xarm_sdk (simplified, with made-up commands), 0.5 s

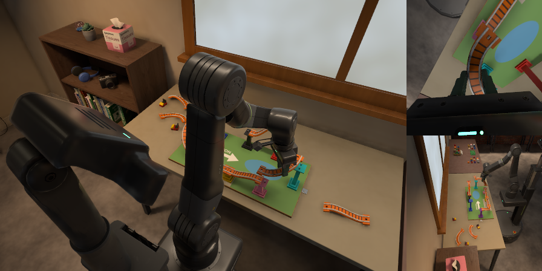R 409 -156 979, 5 -17 -98, 75 66 -8, 29. Base. Camera -217 -216 1706, 61 38 -70, 51 -86 -2
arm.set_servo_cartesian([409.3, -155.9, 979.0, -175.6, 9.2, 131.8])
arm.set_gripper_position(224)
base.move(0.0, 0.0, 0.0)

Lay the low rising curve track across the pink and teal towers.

arm.set_servo_cartesian([411.3, -179.0, 943.0, -175.2, 9.6, 132.9])
arm.set_gripper_position(0)
base.move(0.0, 0.2, 0.0)
